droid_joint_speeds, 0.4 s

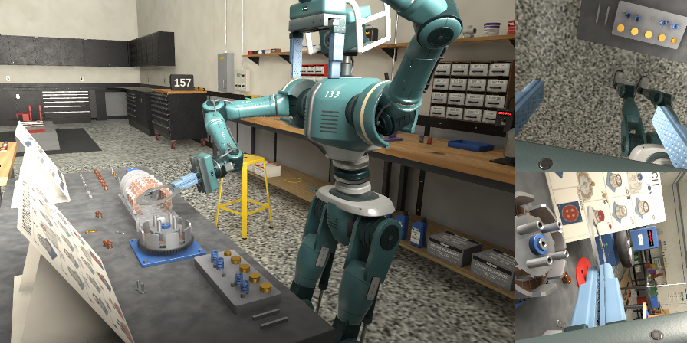R joints 84 29 -114 109 -10 -66 22, 571 -38 1045, 94 25 -23, 23 2 97, 1. L joints -22 137 35 67 130 -108 8, 435 408 1360, 0 0 -100, 0 -100 0, 110. Torso joints 476. Base. Camera 878 1043 1355, -45 -86 -23, -89 46 1

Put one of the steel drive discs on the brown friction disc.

[-0.17, -0.22, -0.04, -0.20, -0.13, -0.07, 0.01, 1.00, 0.00, 0.00, 0.00, 0.00, 0.00, 0.00, 0.00, 0.00, 0.000, 0.000, 0.000, 0.000]
